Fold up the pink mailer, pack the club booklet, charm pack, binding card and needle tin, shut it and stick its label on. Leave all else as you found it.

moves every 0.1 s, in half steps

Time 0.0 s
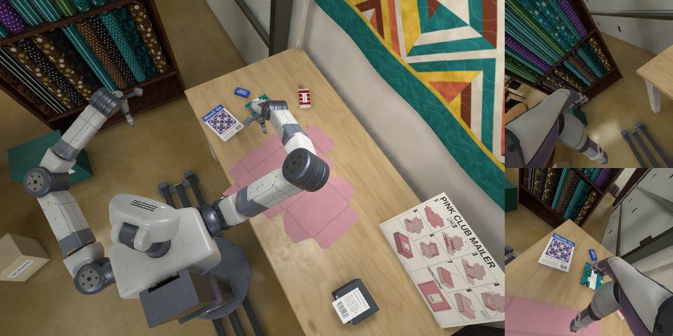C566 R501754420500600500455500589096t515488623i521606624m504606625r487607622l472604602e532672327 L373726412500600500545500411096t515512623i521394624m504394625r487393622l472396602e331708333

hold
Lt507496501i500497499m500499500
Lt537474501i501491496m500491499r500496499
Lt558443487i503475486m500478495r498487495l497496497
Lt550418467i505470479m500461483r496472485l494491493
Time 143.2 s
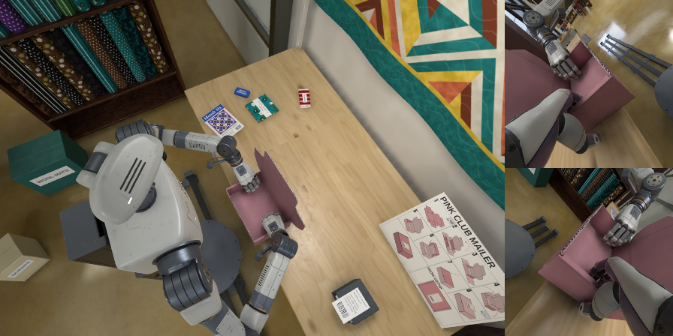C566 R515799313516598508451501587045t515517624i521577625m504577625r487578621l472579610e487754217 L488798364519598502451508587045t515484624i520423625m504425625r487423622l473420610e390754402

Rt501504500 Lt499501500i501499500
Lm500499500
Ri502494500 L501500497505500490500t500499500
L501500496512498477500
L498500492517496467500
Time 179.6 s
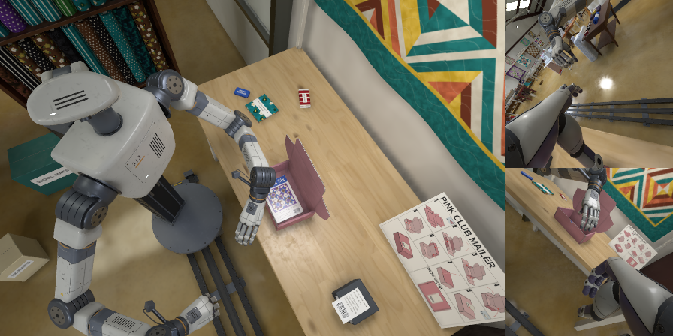C566 R457765244513598511576483562016t509510625i520540614m505542612r489544612l472557609e357737242 L493766313508599486546509588096t515536606i521371607m504370608r487370605l470377586e479749411

L505502544500498500500t500499501i500501501m500501501r500500501l500499499
L513504588500496500500
L516504619500494500500r500501501
L515504621501494502500
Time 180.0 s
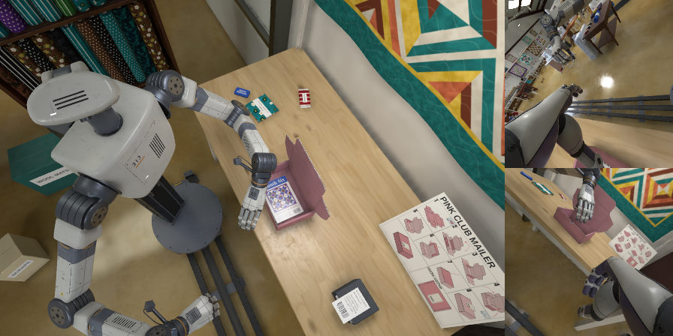C566 R457765244514598511576482562016t509510625i520540614m505542612r489544612l472557609e357737242 L495766329509599486544509590096t515535607i521372608m504371609r487370605l470376585e477749424

L514504619501494502500
L517506616503494501500
L517504616503494501500
L515506617503494501500e458468599
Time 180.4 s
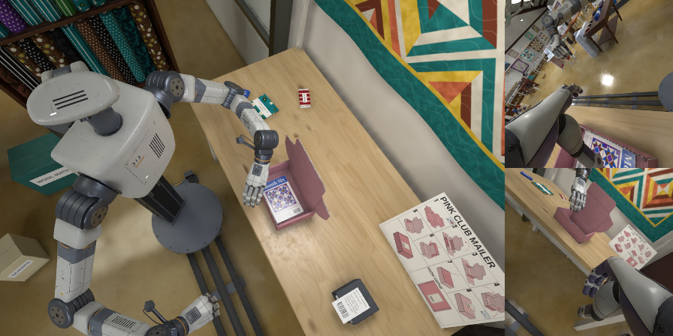C566 R457765244514598511576482562016t509510625i520540614m505542612r489544612l472557609e357737242 L498767352508599487540509591096t515535607i521372608m504371609r487370606l470376585e471744445

L514504619500492500500
L515506617500492500500
L515504617503494501500
L515506617503494501500
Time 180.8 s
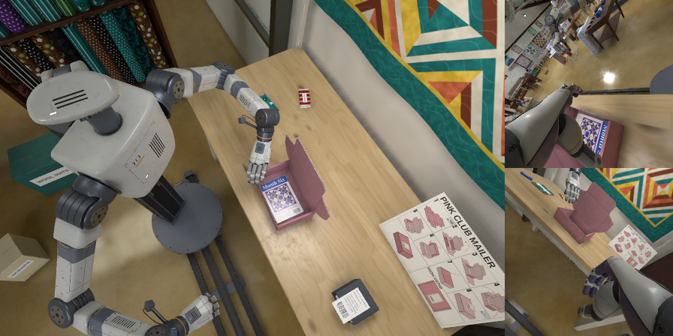C566 R456765244514598511576482562016t509510625i520540614m505542612r489544612l472557609e357737242 L501768375509599487536509593096t515535607i521372608m504371609r487370606l470376585e462735464

L515506617503494501500
L513508617503492501500e446436569
L505512616503488501500e437442561
L494518615501482502500e422456552
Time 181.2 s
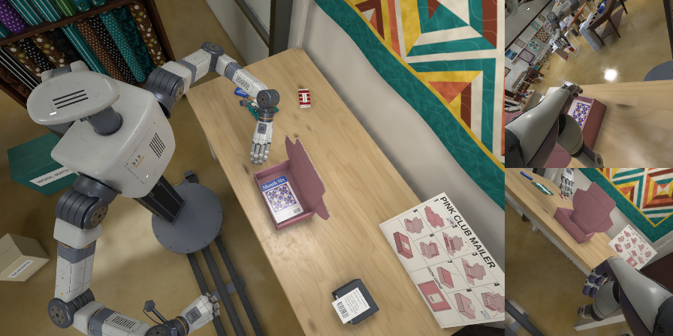C566 R457765244514598511576482562016t509510625i520540614m505542612r489544612l472557609e357737242 L503770398509599488529508595096t515535607i521372608m504371609r487370606l470376585e451723478

L483526612503476503500e406476540
L476530610503470503500
L476530612505466503500
L485526614505462503500
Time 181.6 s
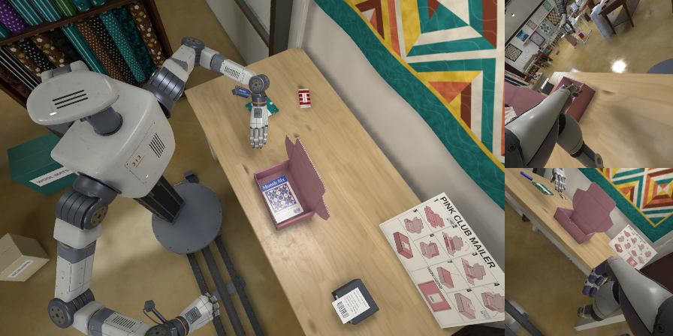C566 R457765244514598511576482562016t509510625i520540614m505542612r489544612l472557609e357737242 L499775420510599491509508599096t515535607i521372608m504371609r487370606l470376585e431721484

L495522613506460505500
L505518610504458505500
L510514608504458505500
L513512609504458505500e461500497
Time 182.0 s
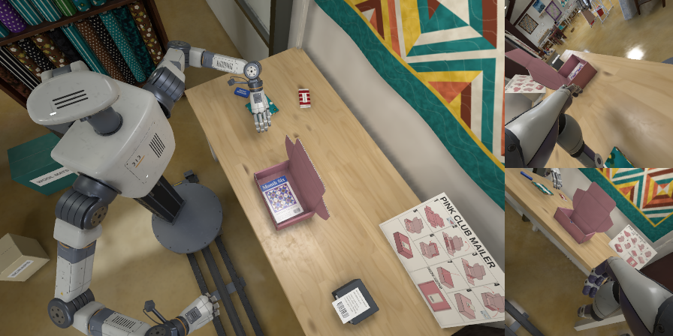C566 R457765244514598511576482562016t509510625i520540614m505542612r489544612l472557609e357737242 L500778441509600496481506598096t515535607i521372608m504371609r487370606l470376585e417723483

L514512607506460505500e470496499
L514512607506458505500e477496499
L514512607505458503500e482500497
L513516603503460503500e489502497
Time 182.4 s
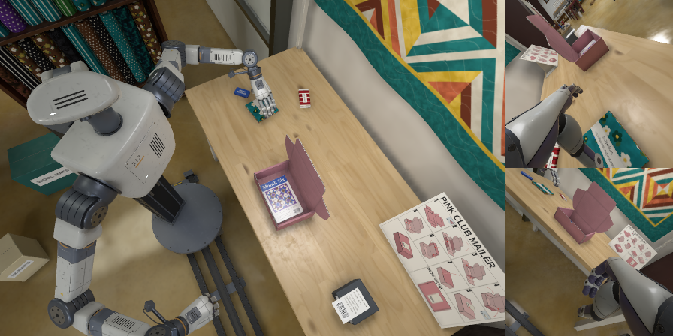C566 R457765244514598511576482562016t509510625i520540614m505542612r489544612l472557609e357737242 L503780462506600500455503589096t515535607i521372608m504371609r487370606l470376585e412723482

L511538582503468503500
L509556556503478503500
L504546528503490501500
L503520510
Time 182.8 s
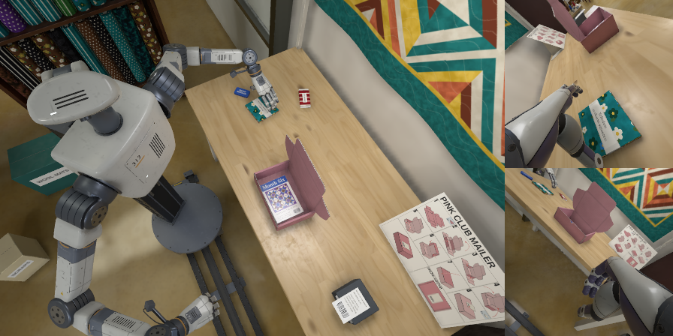C566 R457765244513598511576483562016t509510625i520540614m505542612r489544612l472557609e357737242 L504788473504600502443501582096t515535607i521372608m504371609r487370606l470376585e413725481

hold
L499500498
hold
L501514497
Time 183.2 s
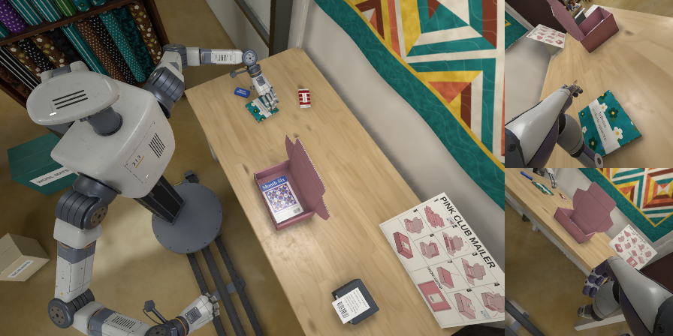C566 R457765244514598511576483562016t509510625i520540614m505542612r489544612l472557609e357737242 L504788472505600502443501582096t515535607i521372608m504371609r487370606l470376585e413725481

L502536493
L503554489
L500556487
L501546491
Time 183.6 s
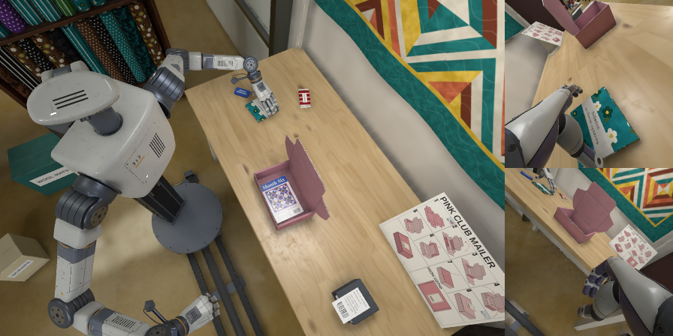C566 R457765244513598511576483562016t509510625i520540614m505542612r489544612l472557609e357737242 L505798470504600502443501582096t515535607i521372608m504371609r487370606l470376585e414729479

L499536496
L499524498
hold
hold
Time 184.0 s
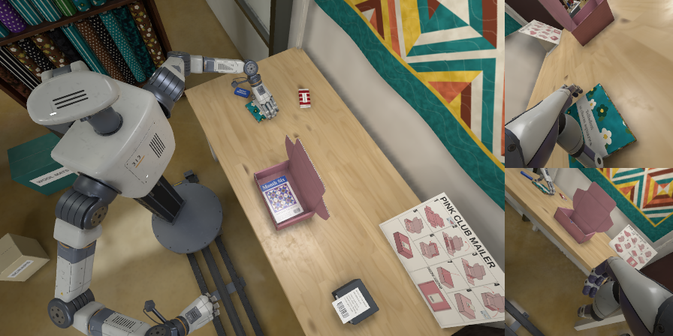C566 R457765244513598511576483562016t509510625i520540614m505542612r489544612l472557609e357737242 L505802470505600502443501582096t515535607i521372608m504371609r487370606l470376585e415731478

hold
L500500500t500497503i500504504m500505504r500505504l501505505
Lt500497504
Lt500497504i500505504m500505504r500505504l501504504
Lt500497503i500506504m500504504r500505504l501501502
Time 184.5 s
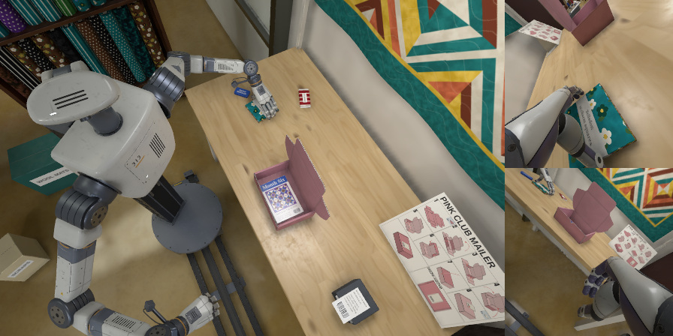C566 R457765244513598511576483562016t509510625i520540614m505542612r489544612l472557609e357737242 L505802470505600502443501582096t515532611i521376612m504376613r487375609l471381590e415731478

Lt500497503i500506505m500504504r500504504
Lt500496503m500505504r500504504l501502502
Lt500496502i500505504m500505504r500505504l501504504
Lt500497502i500501501m500505504r500506504
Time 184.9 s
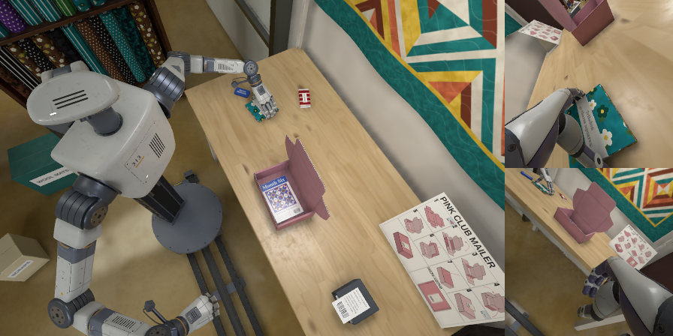C566 R457765244514598511576483562016t509510625i520540614m505542612r489544612l472557609e357737242 L505802470505600502443501582096t515527614i521382617m504382619r488382615l472383593e415731477

Lt500497502m500505504r500507504l500504504
Lt500496503i500499499m500506504r500506504l500505504
Lt500497502i500502501m500502501r500501500l500506504
Lt500496501i500506503m500503500r500503501l500506505
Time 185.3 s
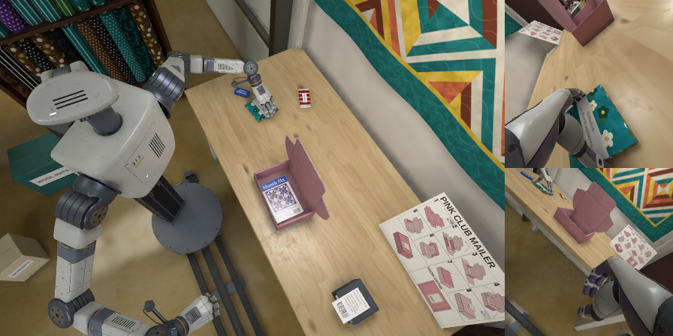C566 R456765244514598511576483562016t509510625i520540614m505542612r489544612l472557609e357737242 L505802470505600502444501583096t515525616i521382617m504384621r487385617l472390598e415731478

Lt500492503i500508504m500504500r500504501
Lt500489504i500509504m500506501r500504501
hold
Lt499491503
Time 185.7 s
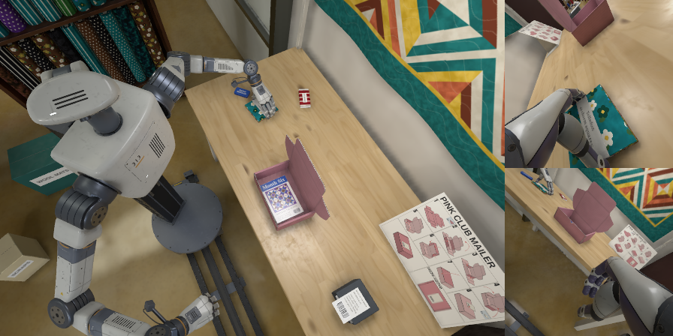C566 R457765244514598511576483562016t509510625i520540614m505542612r489544612l472557609e357737242 L505802470505600502444501583096t516522617i521384618m504385621r487386617l472393600e415731478

hold
Lm501506501
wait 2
L500492500t498493502
L500484500
L502476499
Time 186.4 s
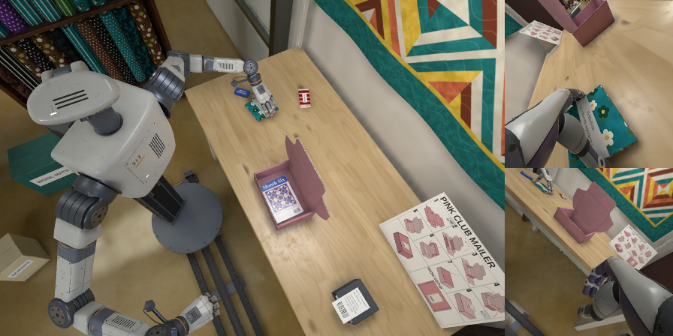C566 R457765244513598511576483562016t509510625i520540614m505542612r489544612l472557609e357737242 L504801470505600502444501583096t516522617i521384618m504385621r487385617l472393600e415731478

L500472500e495482510
L501450496
L498432488500502500500
L494438454500506500500t497494502i500507503r501504501
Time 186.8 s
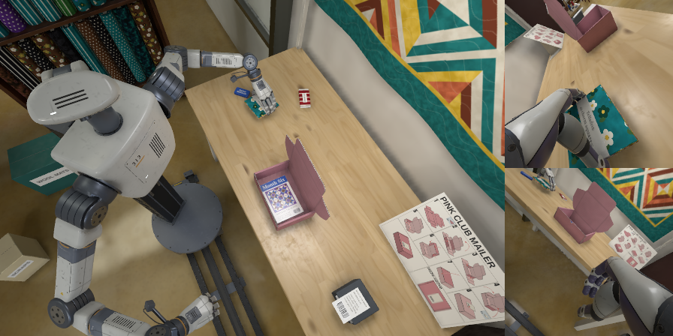C566 R457765244514598511576483562016t509510625i520540614m505542612r489544612l472557609e357737242 L504790469505600502444501583096t516522617i521384618m504385621r487385617l472393600e413726480

L488460420500510500500
L484484394500512500500
L483494386500512500500e496498501
L482502382498514501500e504500501
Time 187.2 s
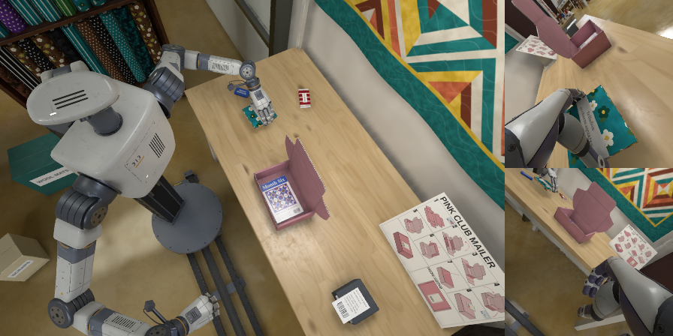C566 R457765244513598511576483562016t509510625i520540614m505542612r489544612l472557609e357737242 L501787448505600503451500587096t515522617i522384619m504385621r488386617l472393600e411725480

L484500381498514501500e513502502
L487496383498514501500
L489490384500512500500
L498480385499510498500
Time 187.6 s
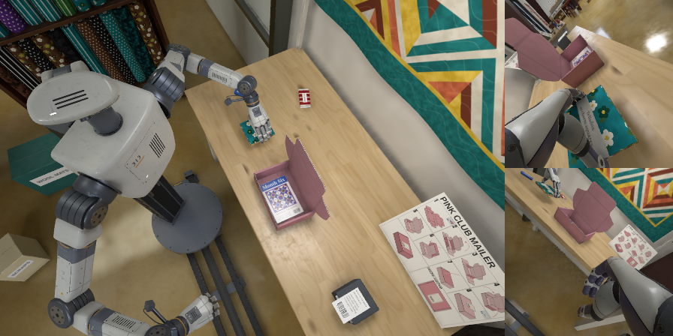C566 R457765244513598511576483562016t509510625i520540614m505542612r489544612l472557609e357737242 L499786425505600502459500591096t515522617i522384619m504385621r488386617l472393600e415726481

L507466387497508499500
L518450396
L526442402t497495501i499506502
L535444403
